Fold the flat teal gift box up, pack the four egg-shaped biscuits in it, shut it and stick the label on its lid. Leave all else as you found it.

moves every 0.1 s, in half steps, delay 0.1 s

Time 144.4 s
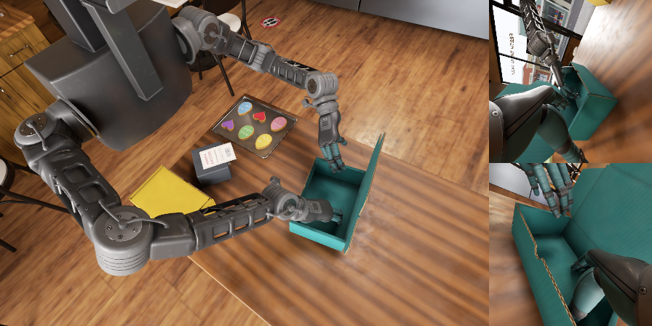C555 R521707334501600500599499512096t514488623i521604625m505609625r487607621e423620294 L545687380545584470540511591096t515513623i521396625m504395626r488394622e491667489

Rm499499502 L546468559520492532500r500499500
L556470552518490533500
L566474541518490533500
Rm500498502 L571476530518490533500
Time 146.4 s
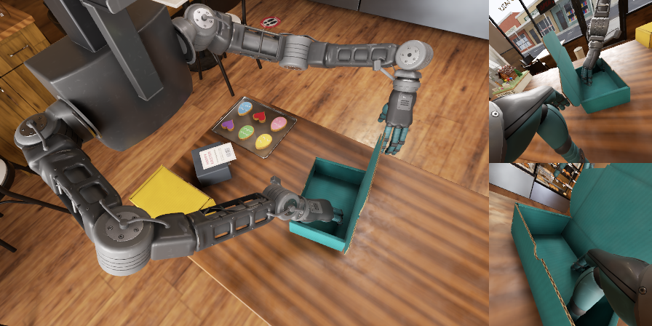C555 R522707334501600500599499512096t515488623i521604625m504608625r487607621e423620294 L574675384489599502520500598096t515512623i521394624m504394626r488393622e519650458

L459510525482498496500
Rm500496502 L448512517477498496500
L444512510475498496500i501500500
L443512497474500498500
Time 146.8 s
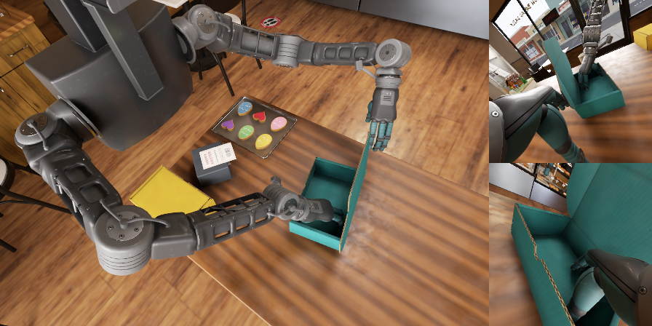C555 R522708334501600500599499512096t515487623i521604625m504607625r487607621e423620294 L565677387493599487518514597096t515512623i519396624m504394626r488393622e511657471

L443512488477500499500
Rm500496503 L446508480485502501500i503497499
L446504477494500501500i504495498
L451502477498486501500i504495498
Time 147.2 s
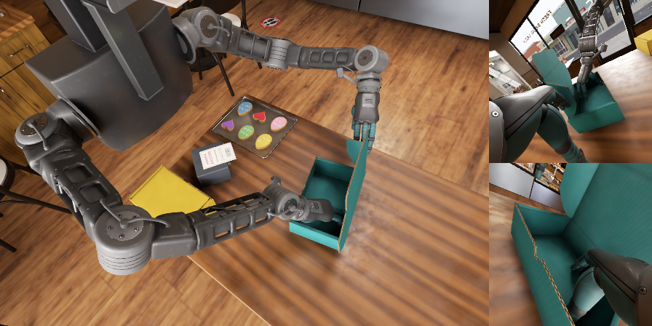C555 R522708334501600500599499512096t515487623i521604625m504607625r487607621e423620294 L555678383493597476518525595096t515512623i520397625m504394626r488393622e504663477

L452504479500472500500i504494498
L453504476500464500500i502496499
Rm500495503 L456500474500464500500
L466498475500470500500
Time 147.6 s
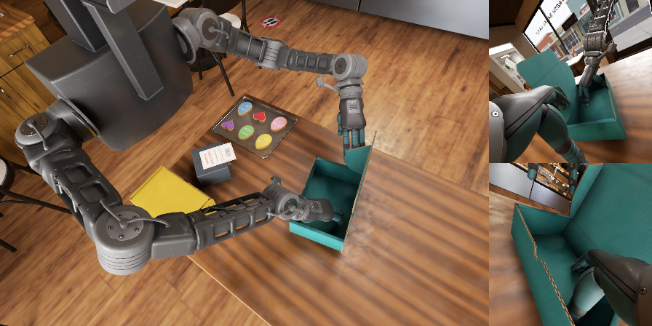C555 R522707334501600500599499512096t515488623i521604625m504607625r487607621e423620294 L546678378499597475495525597096t515512623i523393623m503395626r488393622e498666482

L478500480500476500500i499501500m501498499
L483502482500480500500i499502501
L483502482500482500500i498501501
L483502482500480500500m501497499
